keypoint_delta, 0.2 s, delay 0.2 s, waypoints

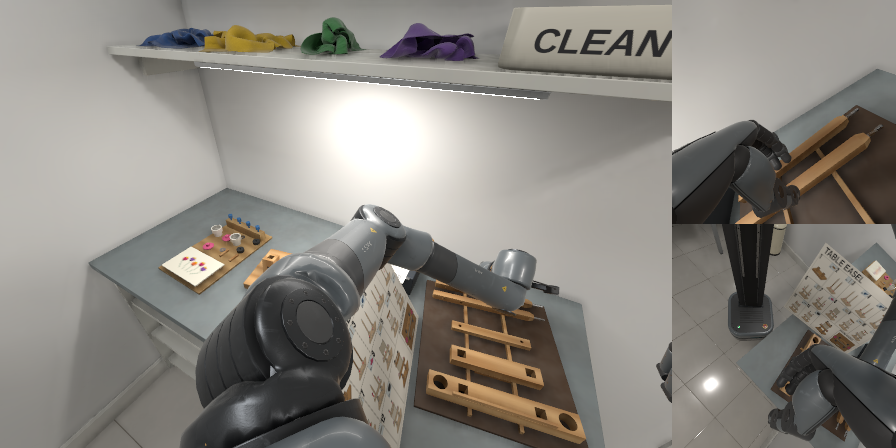R 454 359 132, 53 81 -23, -77 58 26, 31, tips 17 23 123, 26 70 125, 6 70 125, -15 70 121. L 430 625 541, -1 100 1, -31 1 -95, 32, tips 17 -23 123, 26 -71 125, 6 -71 124, -15 -71 121. Base. Head 68 35. Camera 704, 0 58 82, 100 0 0

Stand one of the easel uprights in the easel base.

R500500500503497498497503501t500500500i500500500m500500500r500499500 L499512499498500495501500504t500500500i500499499m500500499r500500500 B500500500 E496500
